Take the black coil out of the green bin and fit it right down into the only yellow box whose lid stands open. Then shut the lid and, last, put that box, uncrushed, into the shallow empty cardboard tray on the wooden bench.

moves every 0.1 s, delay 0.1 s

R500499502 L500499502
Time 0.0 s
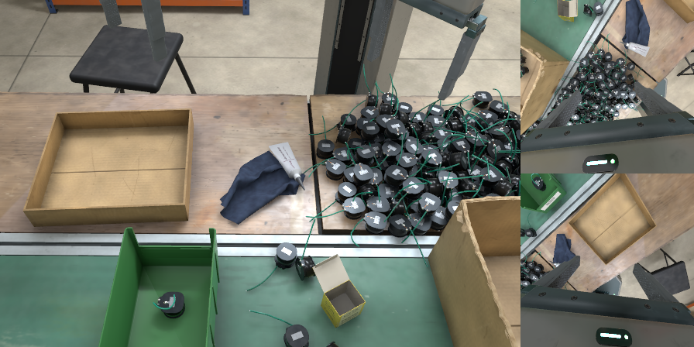C551 R445621426500600500430500571128e421564507 L561622402500600500430500571128e644534407

L500499501
L501498500
L501498497499500501500
L502498494499500502500
L503498490499500503500
L505498486499499504500
L506498483498499504500e514516502
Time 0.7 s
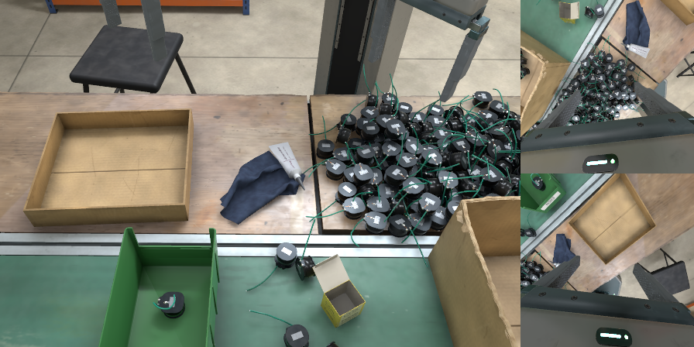C551 R445621426500600500430500571128e421564507 L562622401498600500430499571128e646536407

L506499480498499505500e516519503
L507499477497500505500
L507501475498500506500
L508502473497501506500
L507505472498501507500
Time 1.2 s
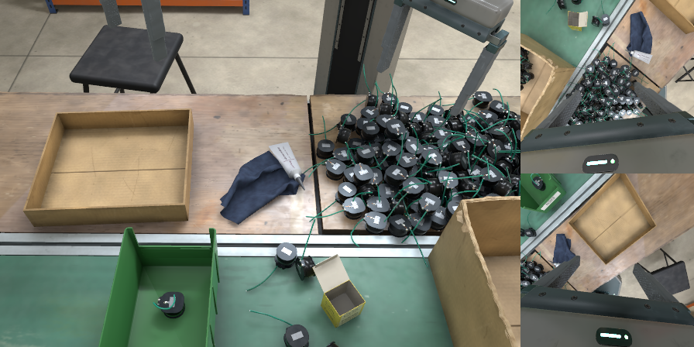C551 R445621426500600500430500571128e421564507 L564622392492600497429496571128e653545409

L506507471498502507500
L504509471498502507500
L502511471498503507500e508545496
L499514472498504507500e504549494
L495516472498506507500e499553491
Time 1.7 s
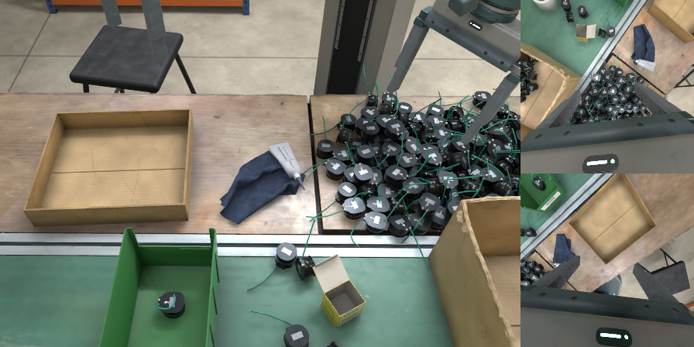C551 R445621426500600500430500571128e421564507 L566625381482598496432490572128e660562408

L490518474498507506500
L484519475498508506500e487558485
L478520477498509505500e480558483
L472519479497511505500e474555482
L466517481497512504500e466552479
